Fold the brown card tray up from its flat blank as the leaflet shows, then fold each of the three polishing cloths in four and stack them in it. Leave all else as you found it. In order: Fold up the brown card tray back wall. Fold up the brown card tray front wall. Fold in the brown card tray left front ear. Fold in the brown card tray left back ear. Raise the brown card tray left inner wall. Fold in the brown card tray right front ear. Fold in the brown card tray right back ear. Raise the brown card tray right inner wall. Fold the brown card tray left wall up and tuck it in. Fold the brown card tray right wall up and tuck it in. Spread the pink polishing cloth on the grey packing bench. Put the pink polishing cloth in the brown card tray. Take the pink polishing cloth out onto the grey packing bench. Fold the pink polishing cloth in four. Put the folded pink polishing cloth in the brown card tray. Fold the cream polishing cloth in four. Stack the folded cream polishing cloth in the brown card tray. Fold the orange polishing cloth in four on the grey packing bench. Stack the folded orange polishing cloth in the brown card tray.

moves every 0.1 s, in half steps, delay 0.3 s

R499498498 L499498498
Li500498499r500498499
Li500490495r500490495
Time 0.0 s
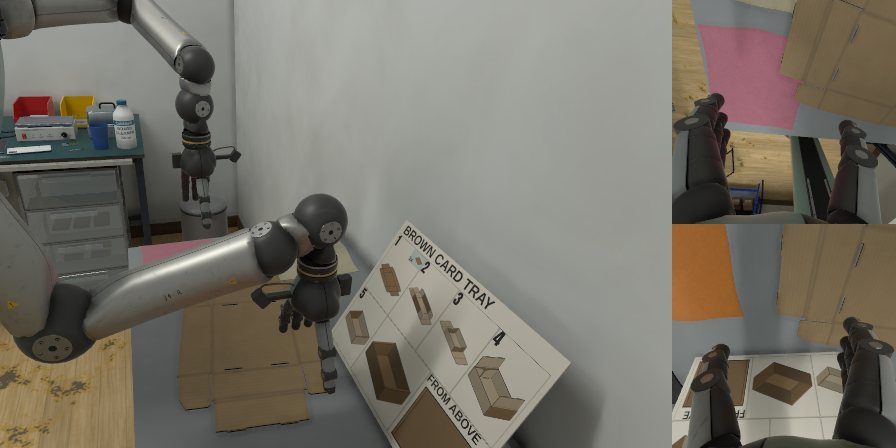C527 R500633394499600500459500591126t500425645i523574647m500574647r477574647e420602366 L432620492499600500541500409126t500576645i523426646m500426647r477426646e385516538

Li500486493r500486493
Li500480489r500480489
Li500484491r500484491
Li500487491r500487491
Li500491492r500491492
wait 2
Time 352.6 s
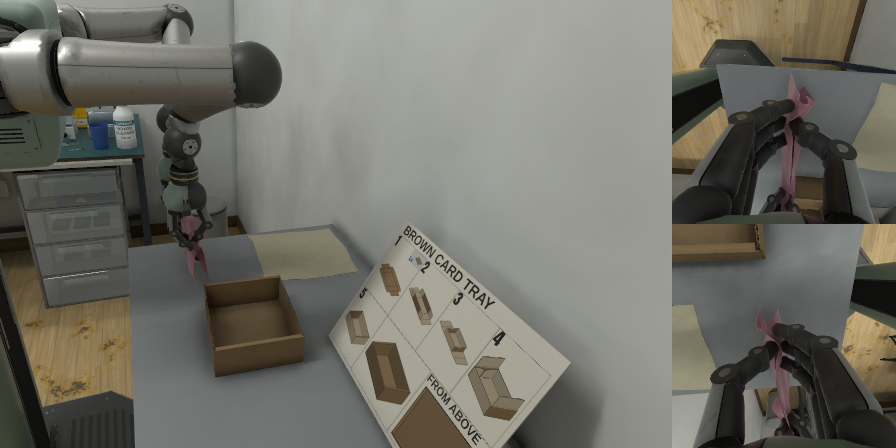C527 R427639485497600499407497463000t500485644i523496645m500503648r477498646e469534434 L410639525497600499593503536000t500515645i523502645m500497647r477503646e394532587

R523514508498500506500 L523514508498500506500
R525514509496500505500 L526514509496500505500
R526514509496500505500 L526514509496500505500
R526516509498500508500 L526516509498500508500
R526518509497500510500 L526518509498500508500
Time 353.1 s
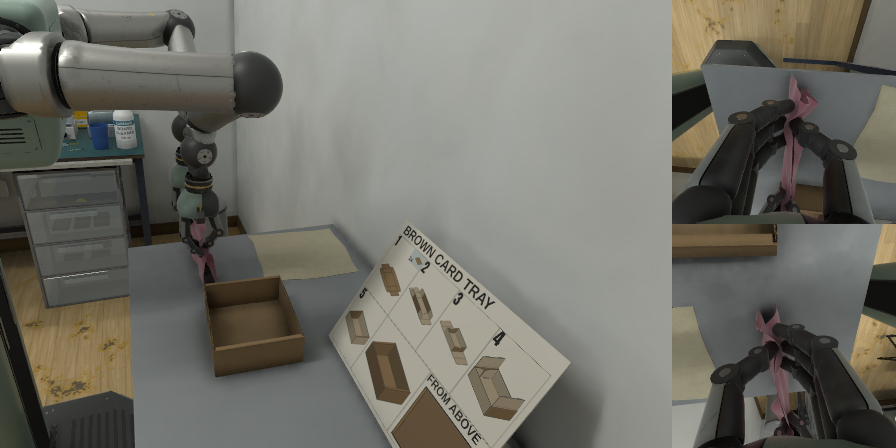C527 R432644487493600497407493463000t500485644i523496645m500503648r477498646e469538433 L415644527493600497593508536000t500515645i523502645m500497647r477503646e395535587

R526520509498500508500 L527520507496500507500
R526520509498500508500 L526520509496500507500
R526520509495500509500 L526520511497500510500
R526522509495502509500 L526520509497500510500
R526522509497500510500 L526520509497500510500
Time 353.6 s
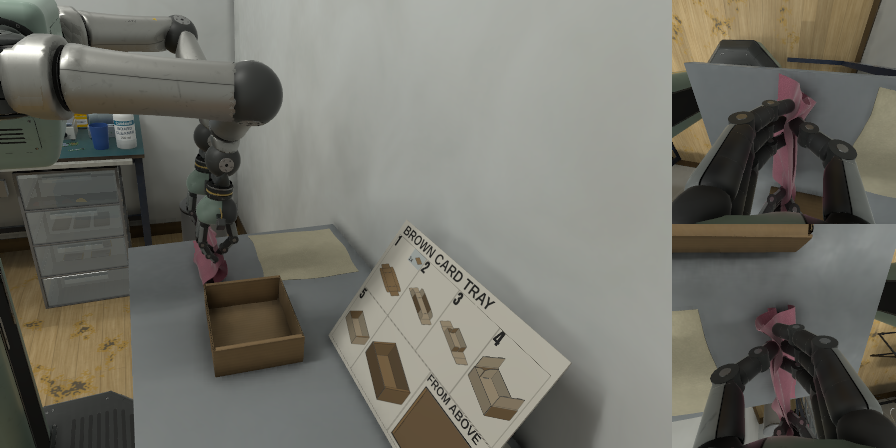C527 R440650490485599494408483464000t500485644i523496645m500503648r477498646e469541433 L423650530485599494592517536000t500515645i523502645m500497647r477503646e397538585

R525520509497500510500 L526520509495500509500e525508476
R523518508497500510500 L525520509495500509500e523510475
R523518508495500509500 L523516508498500508500
R521518508496500507500 L521516508498498508500
R519516507498500508500 L521516508498500508500
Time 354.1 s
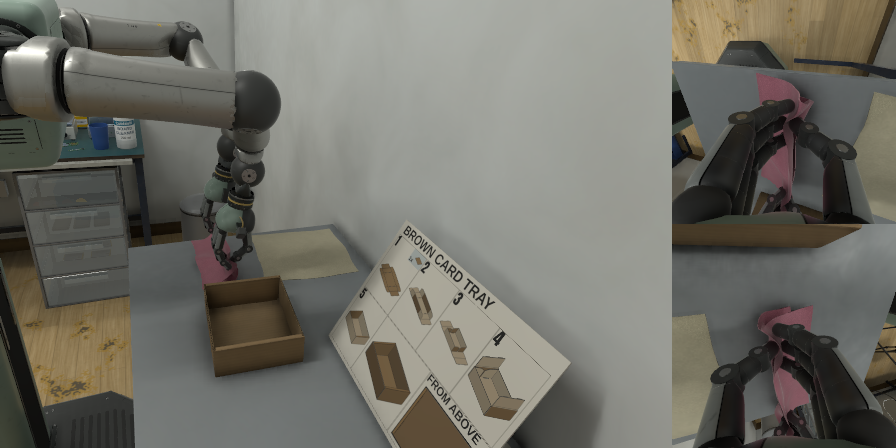C527 R447655493476597491410474465000t500485644i523496645m500503648r477498646e468545437 L430655533476597491590526535000t500515645i523502645m500497647r477503645e402541579

R519514507498500508500 L517516507498500508500
R517512507498500506500 L515512506498500508500
R515512504496500505500 L515510506496500505500
R513510504496500505500 L513510504496500505500
R508504502 L508506502
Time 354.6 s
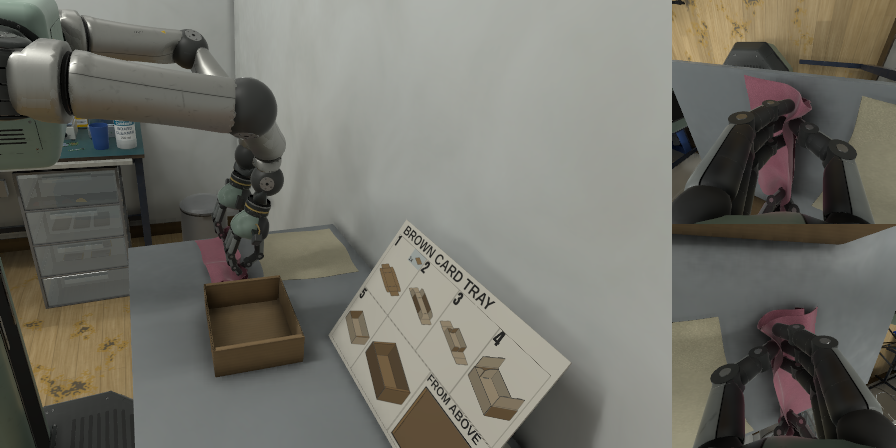C527 R452659495469594488412467465000t500485644i523496645m500503648r477498646e466549442 L435660535469594488588534534000t500514645i523502645m500497648r477503645e407545573

L502500501
R499498498
hold
hold
hold
